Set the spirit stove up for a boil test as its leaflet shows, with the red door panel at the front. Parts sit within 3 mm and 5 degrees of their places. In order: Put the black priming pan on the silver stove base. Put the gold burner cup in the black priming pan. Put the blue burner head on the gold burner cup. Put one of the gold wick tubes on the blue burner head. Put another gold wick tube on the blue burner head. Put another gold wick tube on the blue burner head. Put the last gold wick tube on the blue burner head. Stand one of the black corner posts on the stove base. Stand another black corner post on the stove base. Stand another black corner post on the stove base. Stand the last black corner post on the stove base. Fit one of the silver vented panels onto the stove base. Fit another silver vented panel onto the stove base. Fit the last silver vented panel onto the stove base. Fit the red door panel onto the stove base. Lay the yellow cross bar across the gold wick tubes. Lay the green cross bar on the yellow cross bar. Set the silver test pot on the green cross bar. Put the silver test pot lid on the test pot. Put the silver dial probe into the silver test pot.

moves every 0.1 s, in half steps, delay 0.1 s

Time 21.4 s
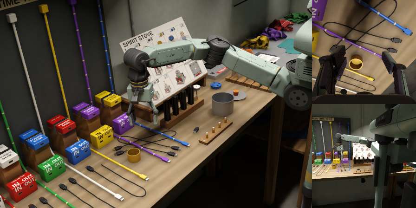C529 R477677541501600500597499477075e551632590

R453552422500496503500
R470550450
R484544478500498503500
R494526495
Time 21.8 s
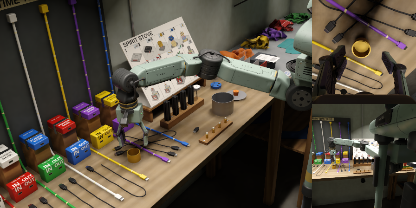C529 R467689524501600500598499480075e542639573

R497510500
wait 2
R500500500
R500500500
R500502500
R499512502
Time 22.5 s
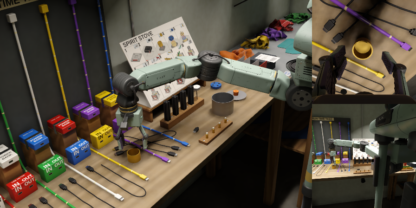C529 R467691523500600500598500481075e541640573

R498524503
R496528502
R496526502
R497522500
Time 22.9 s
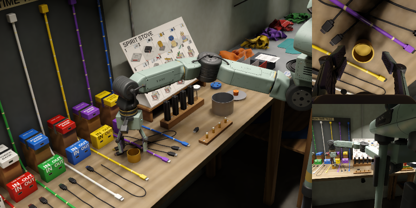C529 R466695524500600501598500481075e541642574

R499520502498500499467
R500514500
R500508500
hold
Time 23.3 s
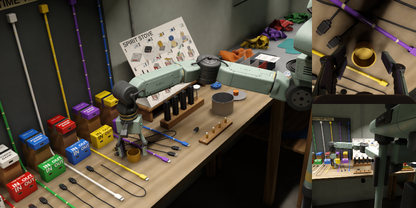C529 R466699524501600500598499481070e540644574

hold
hold
hold
hold
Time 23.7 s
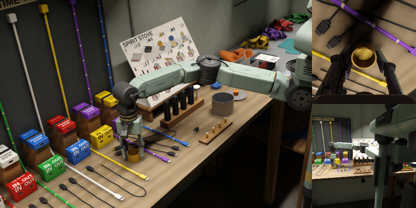C529 R466700524500600500598499481049e540645574

R500500500502500501492
hold
hold
R500488503500498500500
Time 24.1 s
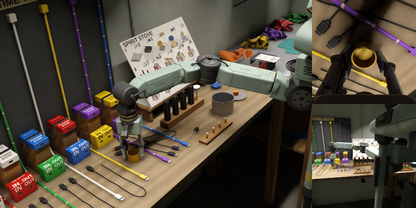C529 R466700524500600500598500481049e540644574

R505474506500496500500
R517462520500488500500
R532458534500480500500
R549450552498470499500
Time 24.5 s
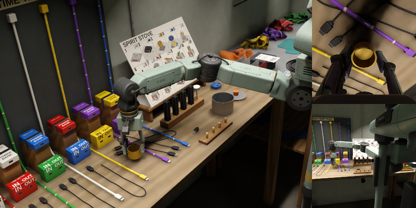C529 R467695526500600501599500485049e542642576

R561440561498464499500
R572436567501460498500
R581436569501460498500
R585442567500462497500
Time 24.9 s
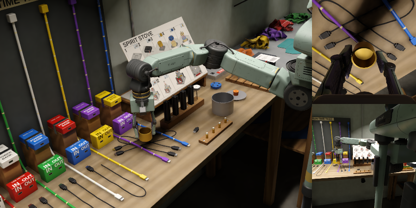C529 R480683538499600500600501510049e551635593

R587446568500462497500
R587450571500462497500
R586454575501462498500
R581460581501462498500
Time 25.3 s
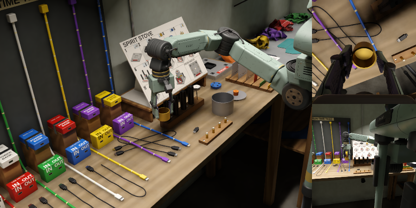C529 R498672552499600500593501537049e566630610

R576462588501462498500
R568468586500464497500
R555476574500470497500
R539484557501478498500
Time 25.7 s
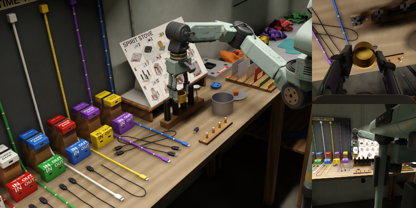C529 R514664570498600500579501561049e582630624

R524490541501484498500
R512496521
hold
hold
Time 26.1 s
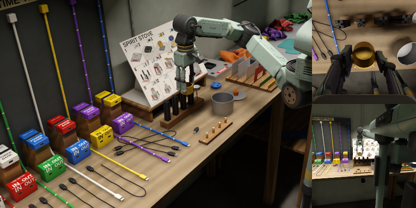C529 R521661579499600500571501570049e589632629

hold
hold
B502496497
B505489492
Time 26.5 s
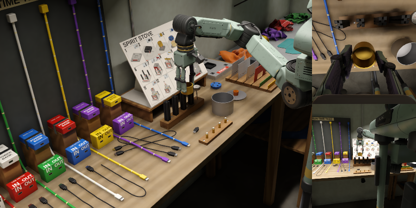C529 R521661579499600500571500570049e589632629

B508480486
B511472481
B513467477
B515463474
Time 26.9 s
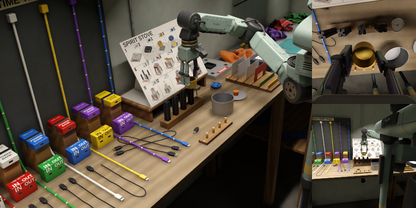C529 R527661595499600500574500567049e596632639

B515461473
B515461473
B514463474
B513467476
